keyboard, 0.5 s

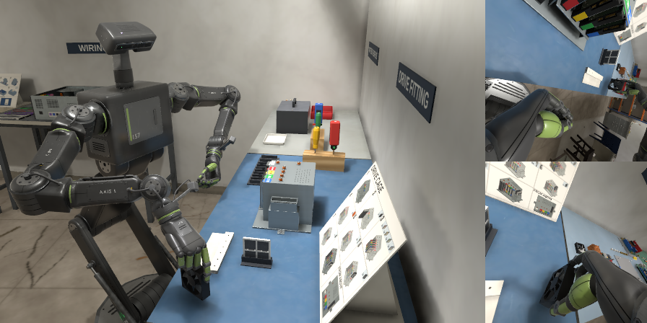R -135 580 751, 0 100 0, 74 0 -68, 53, tips 15 0 126, 16 92 126, 6 45 63, -10 42 57, -22 41 51. L -171 564 1258, -56 -4 -83, -42 -85 33, 0, tips 15 -44 124, 21 -54 126, 4 -51 125, -13 -51 121, -28 -53 109. Base. Camera 676, -1 37 93, 100 3 0

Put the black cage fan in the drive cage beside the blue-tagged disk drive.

R> d39 r26 w52 q4 x15 ring -1 1 -1 little 0 1 -1
